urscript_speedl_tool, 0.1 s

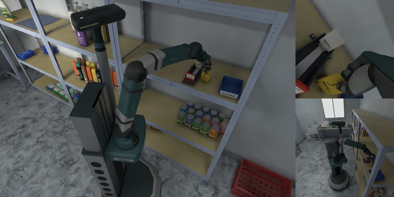R 349 680 956, 27 96 -9, 61 -10 79, 0, tips 16 37 124, 20 51 125, 4 50 125. Base. Camera 768, -1 69 72, 100 2 0

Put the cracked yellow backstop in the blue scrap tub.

speedl(in_tool([-0.007, 0.004, -0.027, 0.00, 0.00, 0.00]), a=5)
rq_move(254)
set_thumb([0.000, 0.000, 0.000])
set_index([0.000, 0.000, 0.000])
set_middle([0.000, 0.000, 0.000])
set_base([0.000, 0.000, 0.00])
